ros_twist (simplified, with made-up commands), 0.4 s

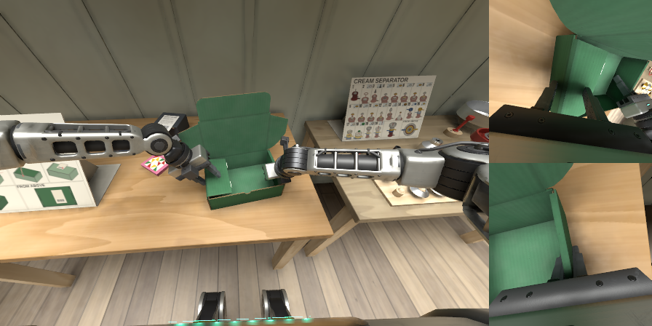R 489 -122 24, 48 8 -87, 19 -98 1, 9. L 440 102 78, 12 -44 -89, 17 -88 45, 49. Base. Head -2 48. Camera 117 -2 510, 66 -2 -75, -3 -100 0

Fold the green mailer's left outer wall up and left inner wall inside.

right_twist: {linear: {x: 0.000, y: 0.000, z: 0.000}, angular: {x: 0.00, y: 0.00, z: 0.00}}
right_gripper: {position: 0.007}
left_twist: {linear: {x: 0.002, y: -0.007, z: -0.027}, angular: {x: 0.73, y: -0.17, z: 0.10}}
left_gripper: {position: 0.044}
cmd_vel: {linear: {x: 0.000, y: 0.000}, angular: {z: 0.000}}
head: {pan: 0.00, tilt: 0.00}
